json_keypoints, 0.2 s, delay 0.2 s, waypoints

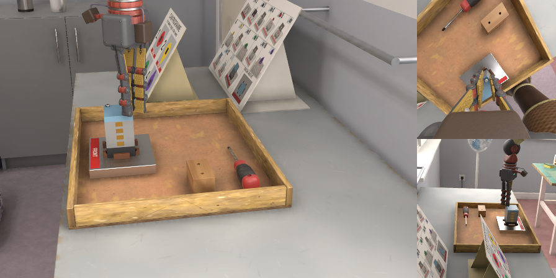R 520 163 137, 0 0 -100, -46 -89 0, 16. Base. Camera 616 -842 494, 5 92 -40, 100 -5 0
{"arm": {"points": [520.0, 163.3, 257.2, 527.8, 178.9, 137.1, 511.5, 147.0, 137.3]}, "base": [0.0, 0.0, 0.000]}

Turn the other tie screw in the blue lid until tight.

{"arm": {"points": [520.5, 167.1, 257.5, 519.1, 184.4, 137.4, 521.5, 148.6, 137.6]}, "base": [0.4, 0.6, 0.000]}
